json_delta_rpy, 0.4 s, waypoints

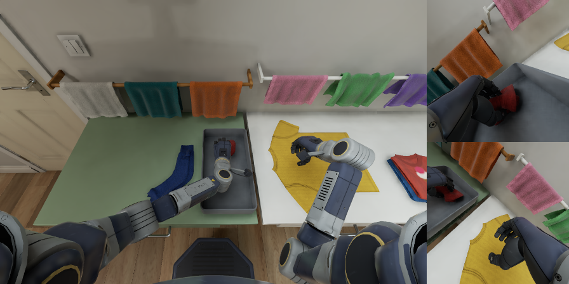R 443 -325 972, 0 0 -100, 100 9 0, 37, tips 15 21 124, 21 73 125, 4 73 125, -13 73 122, -28 76 109. L 564 -60 838, 54 -3 -84, -84 6 -54, 28, tips 15 -25 124, 21 -68 126, 4 -68 125, -12 -67 122, -27 -69 109. Base. Head 0 55. Camera 105 -1 1559, 57 0 -82, 0 -100 0

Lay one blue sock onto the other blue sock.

{"right": {"position": {"x": 0.1, "y": 0.0, "z": -0.1}, "grip": 0.39, "thumb": {"thumb_x": 0.1, "thumb_y": -0.1, "thumb_z": 0.0}, "index": {"index_x": -0.1, "index_y": -0.7, "index_z": 0.0}, "middle": {"middle_x": 0.0, "middle_y": 0.1, "middle_z": 0.0}, "ring": {"ring_x": 0.0, "ring_y": 0.1, "ring_z": 0.0}, "little": {"little_x": 0.1, "little_y": -0.5, "little_z": 0.0}}, "left": {"position": {"x": 0.2, "y": 0.5, "z": 2.0}, "rotation": {"roll": -0.4, "pitch": 0.1, "yaw": 0.0}, "grip": 0.41, "thumb": {"thumb_x": 0.1, "thumb_y": 6.2, "thumb_z": 0.0}, "index": {"index_x": 0.1, "index_y": -7.3, "index_z": -0.3}, "middle": {"middle_x": 0.0, "middle_y": -7.1, "middle_z": 0.0}, "ring": {"ring_x": 0.0, "ring_y": -8.3, "ring_z": 0.0}, "little": {"little_x": -0.2, "little_y": -8.1, "little_z": 0.0}}, "base": {"forward": 0.0, "left": 0.1, "turn_left": 0.0}}
